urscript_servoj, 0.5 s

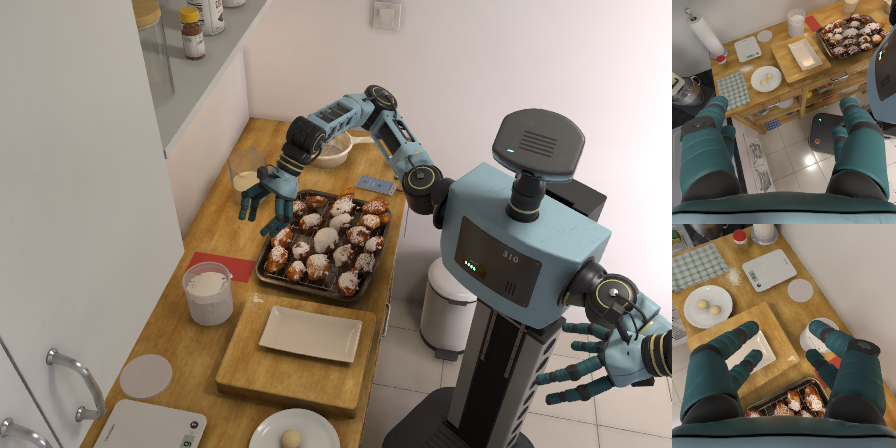R joints 67 117 -43 127 -78 64 -77, 413 -426 1260, 66 0 -75, 8 -99 7, 51, tips 19 -33 131, 19 34 131, -19 34 131, -19 -34 131. L joints 64 81 -11 109 -43 96 -121, 346 263 1383, 24 -73 -64, -97 -22 -11, 112, tips 19 66 131, 19 -66 131, -19 -66 131, -19 66 131. Torso joints 789. Base. Camera 1018 428 2219, -52 -52 -68, -72 69 1
servoj([1.1676, 2.0462, -0.7455, 2.2160, -1.3539, 1.1199, -1.3499]) # right
rq_move(139) # right
set_thumb([0.019, -0.033, 0.131]) # right
set_index([0.019, 0.034, 0.131]) # right
set_middle([-0.019, 0.034, 0.131]) # right
set_ring([-0.019, -0.034, 0.131]) # right
servoj([1.1094, 1.4192, -0.1833, 1.9082, -0.7480, 1.6825, -2.1169]) # left
rq_move(0) # left
set_thumb([0.019, 0.066, 0.131]) # left
set_index([0.019, -0.066, 0.131]) # left
set_middle([-0.019, -0.066, 0.131]) # left
set_ring([-0.019, 0.066, 0.131]) # left
set_torso([0.789])
set_base([0.000, 0.000, 0.0000])

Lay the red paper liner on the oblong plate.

servoj([1.0107, 2.1587, -0.9922, 2.1932, -1.6583, 0.9473, -0.9460]) # right
rq_move(128) # right
set_thumb([0.019, -0.036, 0.131]) # right
set_index([0.019, 0.036, 0.131]) # right
set_middle([-0.019, 0.036, 0.131]) # right
set_ring([-0.019, -0.036, 0.131]) # right
servoj([1.1105, 1.4188, -0.1836, 1.9087, -0.7489, 1.6825, -2.1158]) # left
set_base([0.000, 0.000, 0.0002])
